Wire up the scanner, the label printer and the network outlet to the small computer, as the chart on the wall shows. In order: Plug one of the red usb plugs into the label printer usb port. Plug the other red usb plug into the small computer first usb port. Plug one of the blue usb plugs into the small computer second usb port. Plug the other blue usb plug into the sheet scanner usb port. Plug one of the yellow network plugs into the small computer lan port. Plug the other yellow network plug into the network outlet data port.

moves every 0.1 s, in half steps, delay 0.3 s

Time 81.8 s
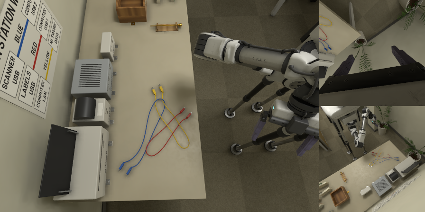C570 R580637267488583446592489463110e540641356

hold
B504497498
B514489494
B526479489
B536471485
B539468484
B535471485
B525480489
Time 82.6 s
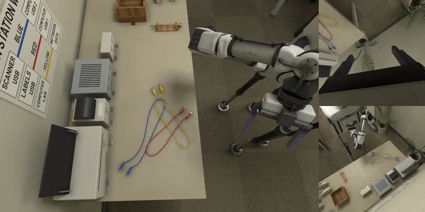C570 R569637276487583446591489460110e531641366

B511491495
hold
hold
hold
hold
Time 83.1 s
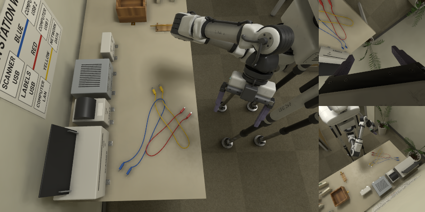C570 R555637287485583446590489458110e521641379

hold
hold
R487522516508504499460e515486533
R472548534518508499460e524482559
R456574553535514500460e536464573
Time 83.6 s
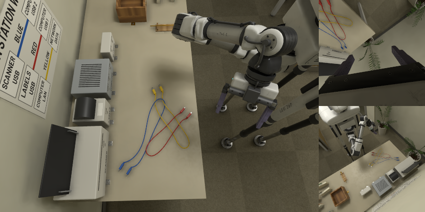C570 R556637287485583446590489458110e521641378

R451590563547518498500e542446566
R448596564558522496460e540430541
R451592561560524494460e524438504
R454588555562524494460e504454474
R457588551562524492460e491468456
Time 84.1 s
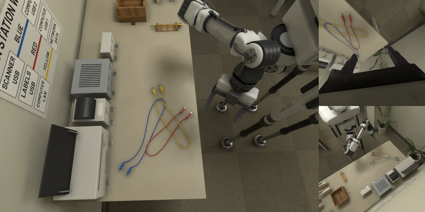C570 R547653298482594472585501447081e527634391

R459590550560524492460e485480447
R459592548559524490467e480494442
R460598544557522489500e474508437
R463604540553520489500e479500432
R467606537544516489500e479512435
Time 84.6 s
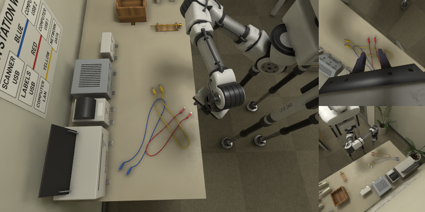C570 R534679312490594532573529438021e528624383

R472604532534514492500e477532447
R482590519519508495500e482530464
R490568509e492510474
R497536504e500494488
hold
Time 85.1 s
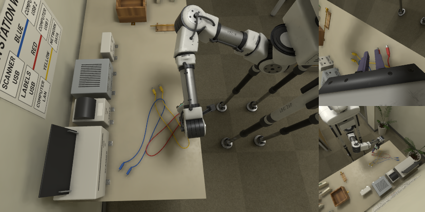C570 R527702321504577563567545441017e523627371

hold
hold
hold
hold
R500500498
hold
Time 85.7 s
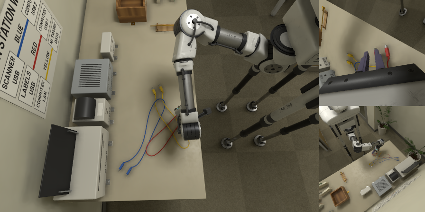C570 R526709321504577564567545441017e522628367

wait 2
R501512496
R501526494
R499534496
R498534498
R500530498
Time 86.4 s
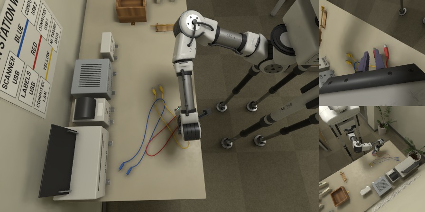C570 R526711321504577564567545441017e521630366

R502524500
R497514506
R492510509e501498506
R490512512495500495500e503500519
R488514512488500488500e504506535
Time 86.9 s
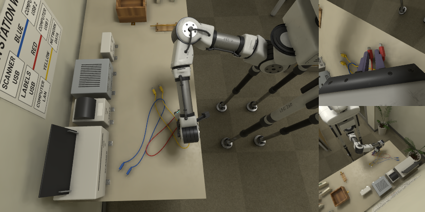C570 R526717320503577564567546442018e520634365

R490516512483500483500
R494516509481500479500
R495510505481500479497
R497510504479500478500
R497512504479500478500
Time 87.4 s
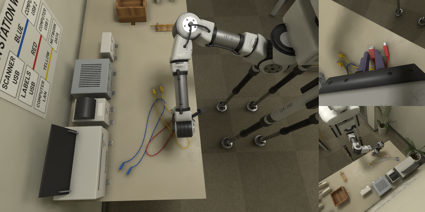C570 R524718323511581557571534438017e521635373

R499512504480500476509
R497512504480500476497
R497512504481500481500e508520534
R500510502488500488500
R500510502495500495509
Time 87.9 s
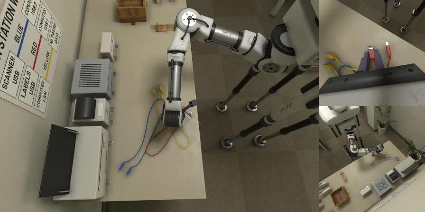C570 R523719323528586542575508435015e522641383

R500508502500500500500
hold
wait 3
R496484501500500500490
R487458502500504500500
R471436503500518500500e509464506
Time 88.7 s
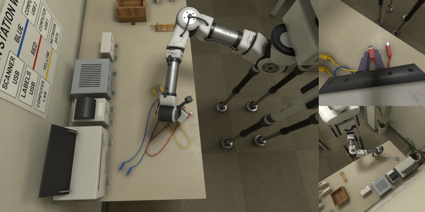C570 R523719323533587538576500434016e523643385

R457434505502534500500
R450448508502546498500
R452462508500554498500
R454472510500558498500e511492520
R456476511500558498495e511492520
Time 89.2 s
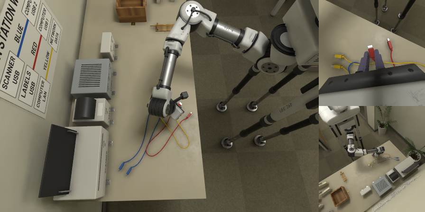C570 R515707324540586531561500421016e525637388

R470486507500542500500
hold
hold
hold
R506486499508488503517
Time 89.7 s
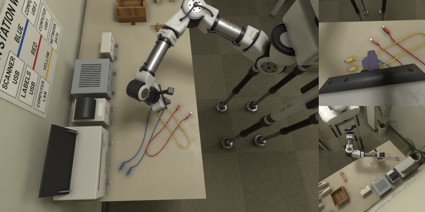C570 R507702326550586513526499403000e527636392

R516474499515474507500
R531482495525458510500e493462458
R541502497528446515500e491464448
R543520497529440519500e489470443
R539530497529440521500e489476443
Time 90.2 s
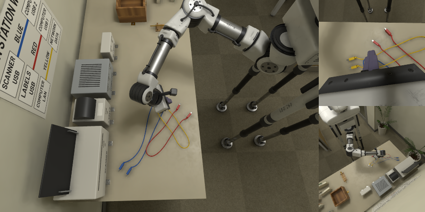C570 R510699325543586528541510409012e526632388

R533536496526444525500e487484443
R529542497522448524500e489492447
R523544498515460519500e489502458
R514542498508474512500e491510470
R506526499503488507500
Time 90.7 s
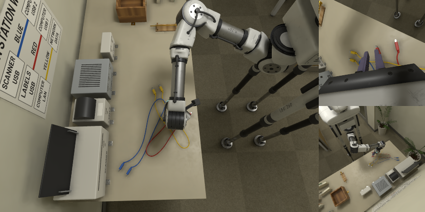C570 R519706325503580560573539445017e524626373

R504512499
hold
R500500500
hold
hold
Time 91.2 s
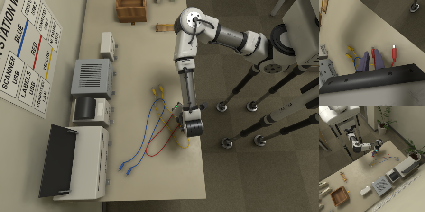C570 R521712325491577563577546455017e522628369

hold
R498500502
hold
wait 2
R502516500
R502528500
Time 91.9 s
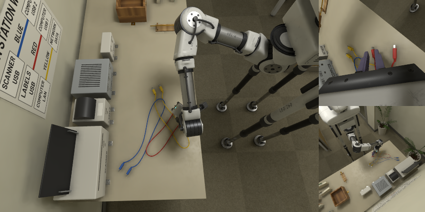C570 R521712325491577563577545455017e522628370

R502532500
R500526502
R495516503
R491510507498500498500
R488512510495500491500
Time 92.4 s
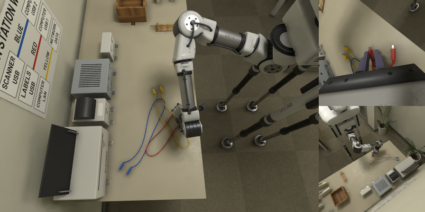C570 R521717325491577563577546455017e521631369

R486514510490500486500
R490516509487500480500e504510535
R493516507486500477500e506510538
R493510505484500475497
R495512503484502475500
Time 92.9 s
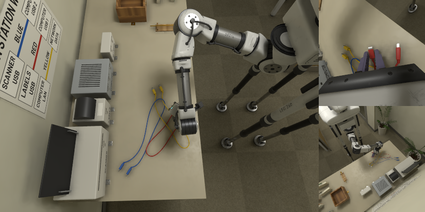C570 R519718326495579561579540454017e522632372

R498512502484502473500
R500512502484502475509
R497512504484502475497
R497512504486502477496
R500512502490502486509
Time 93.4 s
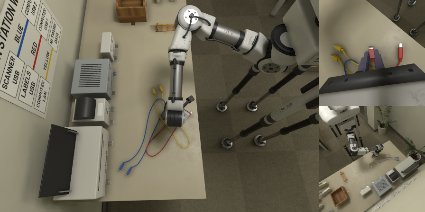C570 R518719327516586549585513449015e523637382

R500510502
R500510502498500502509
hold
hold
R500510502500500500500
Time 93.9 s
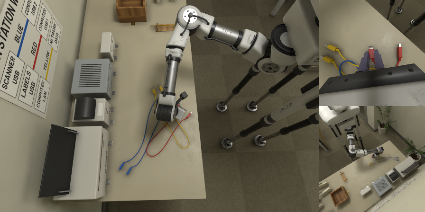C570 R518719327526586543585500448015e523641385

hold
hold
R496484501500500500490e504480501
R487460502500502500500
R473440502500518500500
R463438502502534500500
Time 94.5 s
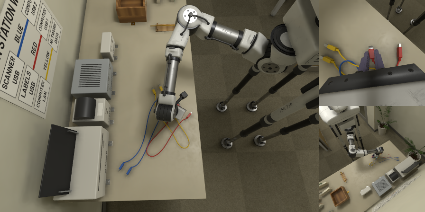C570 R518719327527587542585499448015e524640386

R457450505502548500500e506482503
R457462505502554500500e507486507
R458472507500558498500e506494511
R460476507500558498500e506500513
R462482508500558500500e506500515
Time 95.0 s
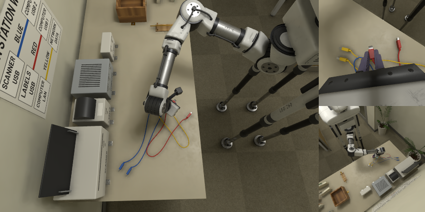C570 R509707328536586535569500428015e526634387

R464484508500556500500e507500517
R466486508500556500500e509500520
R468488509500558498500e510502522
R470488509500558498500e512500524
R472490509500556500500e514500527
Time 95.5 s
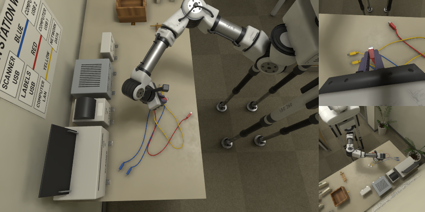C570 R500701329550586513526500403015e527634391

R472490509500556500500e517498529
R474492508498558500500e519496532
R474492508498558500500e521494534
R476494508498558500500
R476494508498556500500e523514543
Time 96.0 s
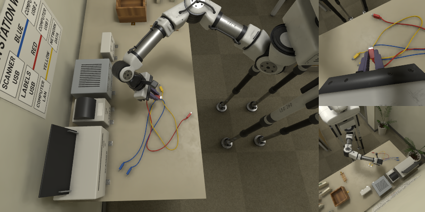C570 R492698331551585488476500403015e531634398

R479494506498558498500e527518545
R479494506498558498500e528504539
R481494505498558500500
R481494505500556500500
R483494503500556500500e534506540
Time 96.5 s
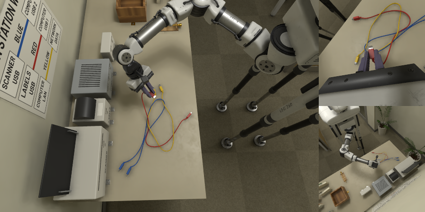C570 R486696333539584463431500427015e537635408

R481496503498558500500e538504541
R481496503498558502500e539490535
R482496501498558500500e534482526
R484496499498556500500e532490526
R482496497498556500500e529488521
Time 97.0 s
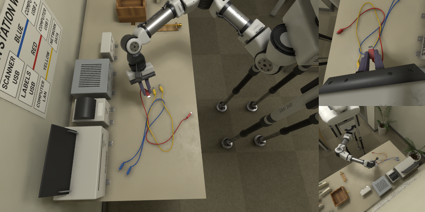C570 R481695334517584448405500470015e546634417

R482498497498558502500e528482517
R480498497500558502500e523474508
R481498495498558502500e518472503
R479498494498558500500e513472498
R479498492498558500500e504472490
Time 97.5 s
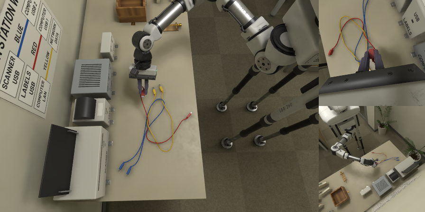C570 R477694333492583445401500514015e552631421

R477498490500556502500e497472483
R475498490500558502500e490470478
R473498489498558502500e482478475
R471500489498558502500e472492471
R467502488498558502500e462514471
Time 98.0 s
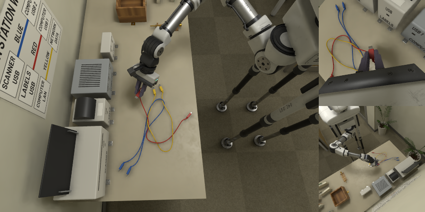C570 R472694332466583456420500560015e554624420

R464502486498560502500e452532470
R460502485500560502500e445544466
R454504486500558502500e438552457
R443510488500550502500e442542449
R437514489500538500500e449528445
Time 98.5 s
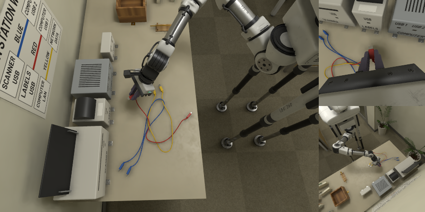C570 R464694329448582477459500591015e546624414

R441518492500522500500e461520453
R450520496e475518469
R471516501
R490506500
R500500500
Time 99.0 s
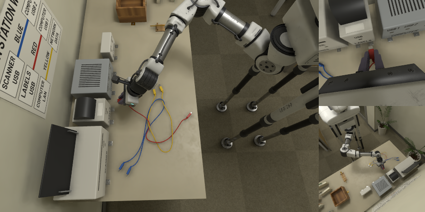C570 R449698325443582498497500600015e532634400

hold
hold
R497508491
R493516481
R491526472500500502500
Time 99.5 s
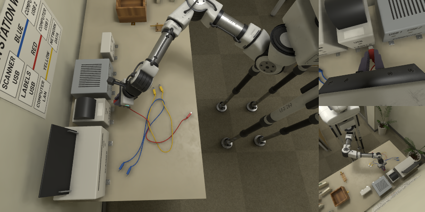C570 R447699325443582498497500600015e532635400

R489528470
R489526470
R487524471
R488520478500502502500
R489514484
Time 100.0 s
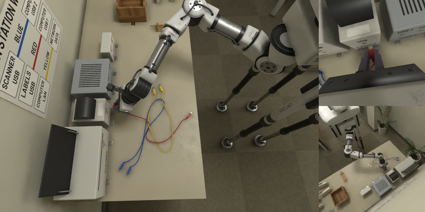C570 R445705319442581498497500600015e528639395

R487506492500500500500
R486502498e496496489
Re497496493
hold
hold
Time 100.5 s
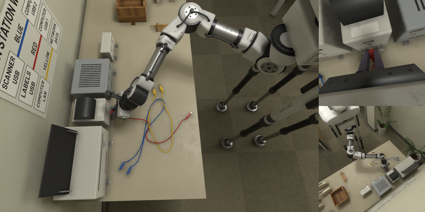C570 R441708316442581498497500600015e525642390

R500500500
hold
R498500500
R494500499
R488500498
R484500497
R478504500
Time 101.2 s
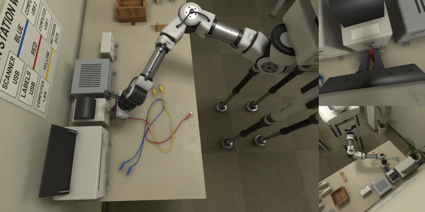C570 R441708316442581498497500600015e525642390

R474504500
R474504500
hold
hold
R488504500
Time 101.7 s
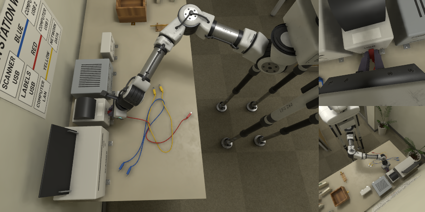C570 R438707315443582498497500600015e524643388

R496504499
R500504500
R502504500
hold
hold
